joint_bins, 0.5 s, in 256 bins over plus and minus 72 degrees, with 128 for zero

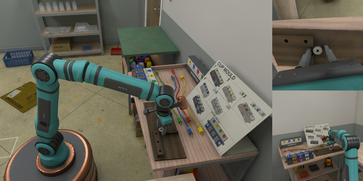R joints 3 11 94 0 75 -29, 766 -33 888, 0 0 -100, -44 90 0, 46. Camera 706 -725 1671, -8 79 -61, 99 10 0

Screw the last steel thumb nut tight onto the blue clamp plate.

128 128 128 128 128 128 0
